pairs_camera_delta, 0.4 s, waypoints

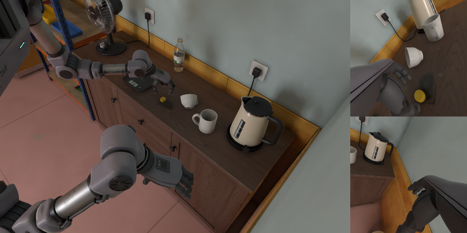R -23 181 664, -4 67 74, 100 -1 6, 96, tips 15 -12 123, 26 105 124, 5 106 125, -16 106 122, -40 102 103. L -64 -131 1249, -3 67 74, -99 6 -10, 57, tips 15 -12 124, 24 -84 126, 5 -84 125, -11 -40 66, -27 -37 60. Base. Camera 907, 4 -67 -74

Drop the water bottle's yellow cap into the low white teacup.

R: position x=+0 y=+0 z=+0 | L: position x=-2 y=+25 z=+28 grip=-14 thumb thumb_x=+0 thumb_y=-6 thumb_z=+0 index index_x=+0 index_y=+8 index_z=+0 middle middle_x=+0 middle_y=+9 middle_z=+0 ring ring_x=+0 ring_y=+0 ring_z=+0 little little_x=+0 little_y=+0 little_z=+0 | base forward=+0 left=+0 turn_left=+0.0
